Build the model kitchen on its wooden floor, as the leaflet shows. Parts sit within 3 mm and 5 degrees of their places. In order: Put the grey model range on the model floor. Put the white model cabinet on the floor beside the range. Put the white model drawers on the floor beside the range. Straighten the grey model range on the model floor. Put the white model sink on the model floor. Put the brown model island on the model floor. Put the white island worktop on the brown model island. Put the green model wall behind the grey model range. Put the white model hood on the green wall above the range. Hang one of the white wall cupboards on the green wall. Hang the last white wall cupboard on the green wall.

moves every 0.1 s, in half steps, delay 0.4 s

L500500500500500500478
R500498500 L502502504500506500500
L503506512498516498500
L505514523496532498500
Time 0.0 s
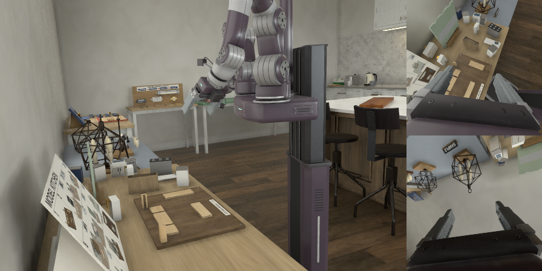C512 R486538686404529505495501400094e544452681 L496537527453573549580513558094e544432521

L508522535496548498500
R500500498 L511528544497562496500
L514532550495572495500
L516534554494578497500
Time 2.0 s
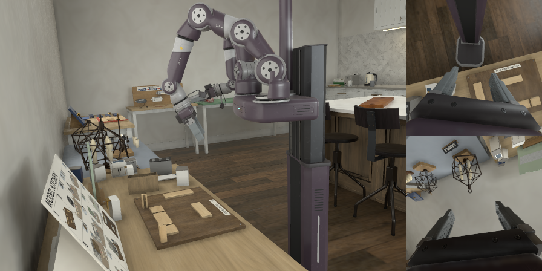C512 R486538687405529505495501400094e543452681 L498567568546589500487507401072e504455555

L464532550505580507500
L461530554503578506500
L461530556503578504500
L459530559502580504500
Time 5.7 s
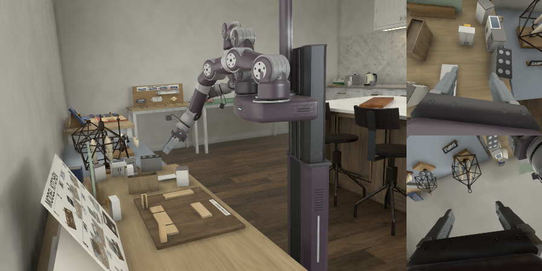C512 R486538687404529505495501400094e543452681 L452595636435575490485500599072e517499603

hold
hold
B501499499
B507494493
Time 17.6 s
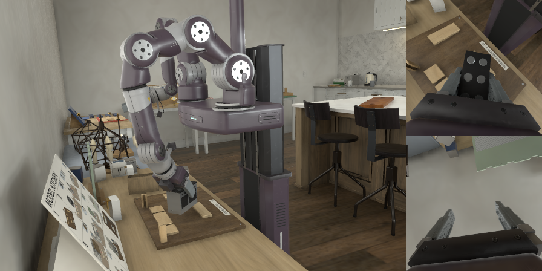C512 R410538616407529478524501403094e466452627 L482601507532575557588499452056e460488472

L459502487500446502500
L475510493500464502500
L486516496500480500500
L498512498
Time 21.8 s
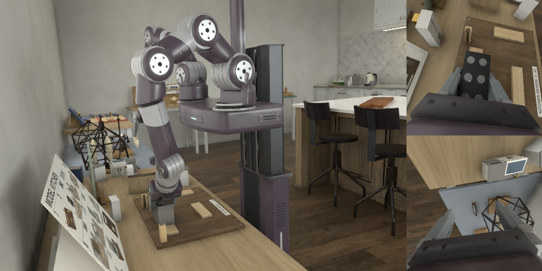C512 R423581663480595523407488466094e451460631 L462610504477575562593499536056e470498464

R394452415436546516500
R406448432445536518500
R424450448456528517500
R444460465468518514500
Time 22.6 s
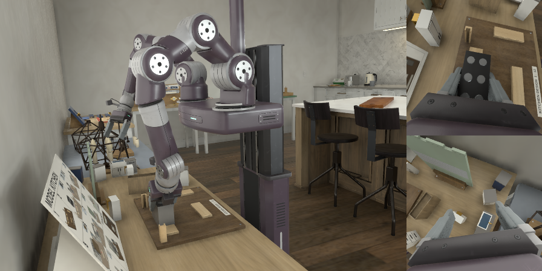C512 R392574629467583456418497556094e441468630 L462610504477575562593499536056e470498464

R502498500500500500500
R502498498500500500478 L500500500500500500515
hold
hold
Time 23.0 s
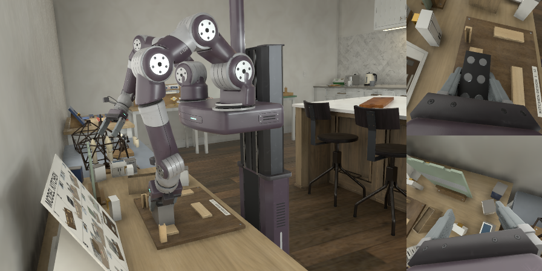C512 R385570626459576449422500562094e440469630 L462610504477575562593499536056e470498464

hold
L504496497
L507486491
L508472483
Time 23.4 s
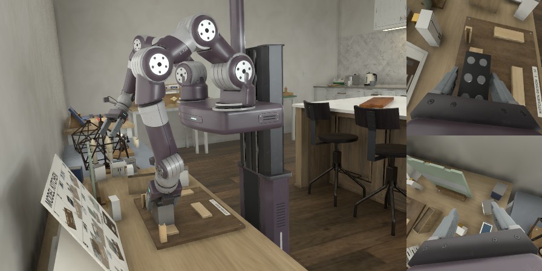C512 R385570626459575449422500562072e440469630 L462610504477575562594499535071e469498464

L509456473
R502498500 L512444467500496500500
R498510504 L513430459500488500500
R493524505 L510418451502478500500
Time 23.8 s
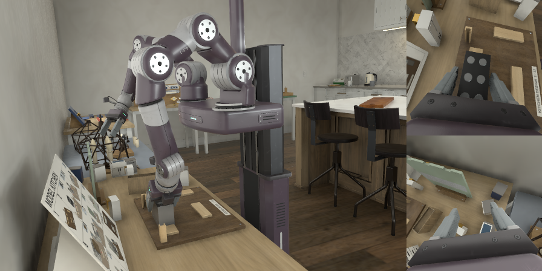C512 R385570626459575449422500562072e440469630 L462609504477575562593499536071e470497463

R485544510 L507406440502468500500
R478560515 L504396432502460500500
R472576519 L503392428502456500500
R467582520 L505392428502456500500
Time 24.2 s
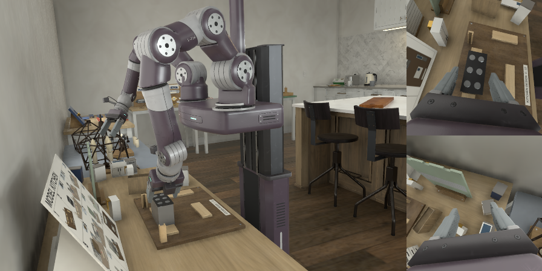C512 R385571626459575449422500562072e440470630 L464597497475575561592499539071e476485458

R472574517 L505392426500456500500
R478560515 L505390426500456500500
R485542510 L505394428502458500500
R491528507 L504400432502460502500
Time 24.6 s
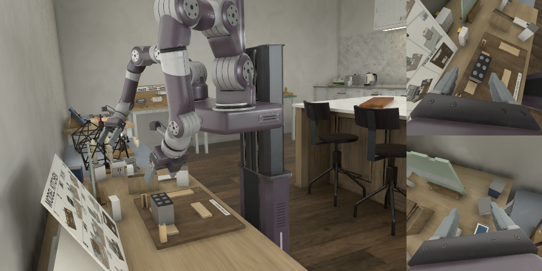C512 R380583629460575448421500562072e435483634 L465577484459575552578499563071e491464454

R496512503 L505414440502466502500
L504432452502474500500
Re496494503 L502450464502480500500e513480524
L503466476500486500500e513484522
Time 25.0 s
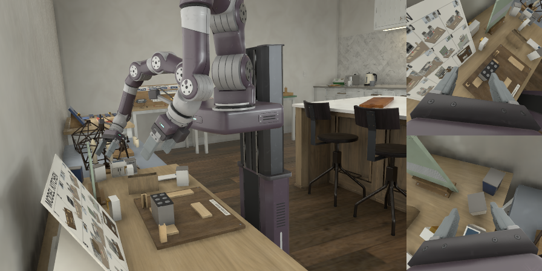C512 R375597632460575448421501562072e432498635 L466555469445575536555499584071e506444462

L502482486e506492513
hold
hold
hold
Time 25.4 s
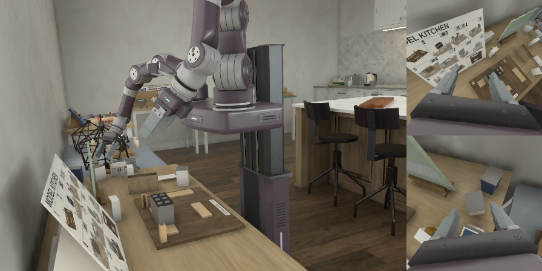C512 R374599633459575448421500562072e431500636 L466540459438575525536499593071e513434471

hold
hold
R504496498 L504500497
hold
R502496498
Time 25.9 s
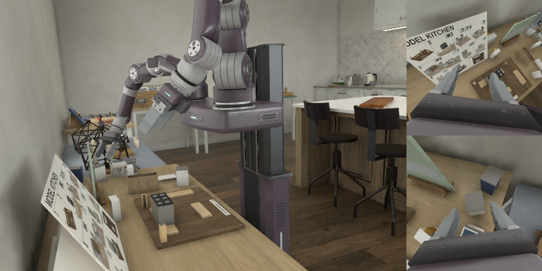C512 R374599633459575449422500562072e431500636 L466538457438575523534499594071e514433473

hold
hold
R495508491
R486522482
R479538475
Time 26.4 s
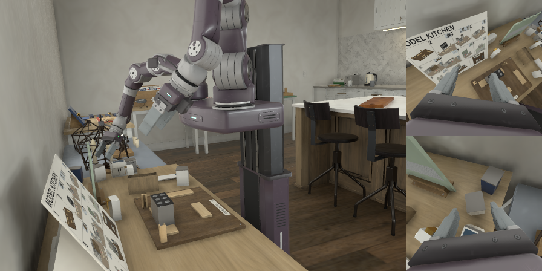C512 R374598632459575449422500562072e431499636 L466538457438575523534499594071e514433473

R475548471
R479548473500500500500
R485540478
R490528485
R493518489
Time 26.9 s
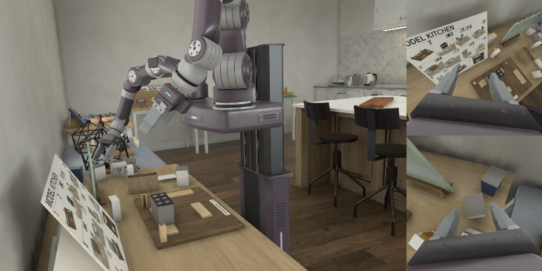C512 R372602630459575448421500562072e429504634 L466538457438575523534499594071e514433473

R497508494
hold
hold
R504498500500500500474
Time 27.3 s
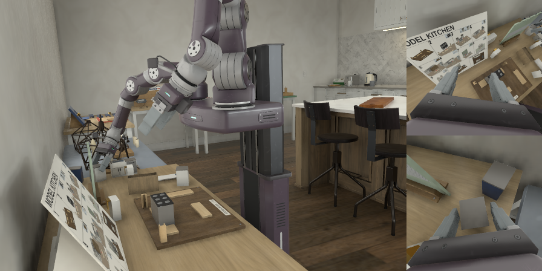C512 R368612625460576448421501562072e427514631 L466538457438575523534499594071e514433473

hold
hold
hold
hold
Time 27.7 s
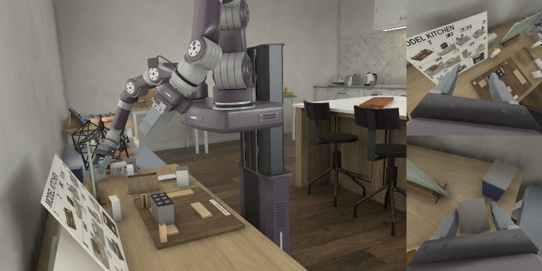C512 R367613624460576448421500562072e427515630 L466538457438575523534499594071e514433473

hold
R507482495502496500500
R514470488502488498500
R530466471509470495500
R548472453513452492500
R559472447517436492500
R563472447521426492500
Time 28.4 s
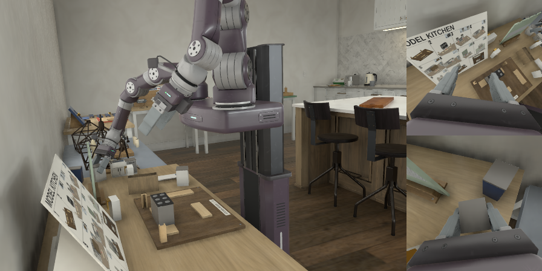C512 R368613624460576448421500561056e427514630 L466538457438575523534499594071e514433473

R560466455523420495500
R557460465520418498500
R552454474518420500500
R547452478518420502500
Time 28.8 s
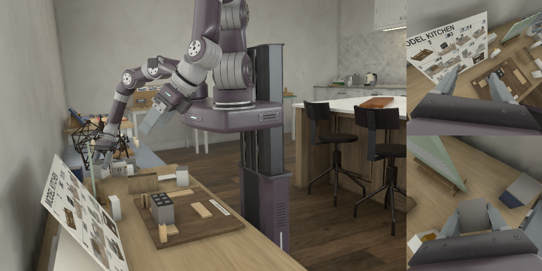C512 R374608617476581446408500540056e424504626 L466538457438575523534499594071e514433473

R543454479514418504500
R541454477511416505500
R539456479507418505500
R537456478505418505500
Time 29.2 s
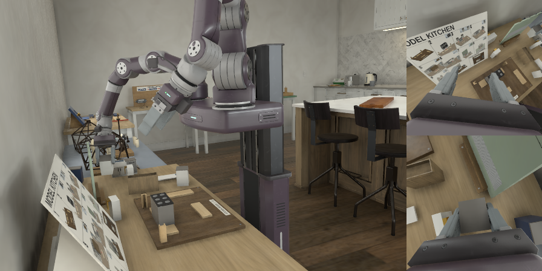C512 R387600609509590457402499478056e420492617 L466538457438575523534499594071e514433473

R535460476502416500500
R531462476500416498500
R527470475498418496500
R520476472500418496500
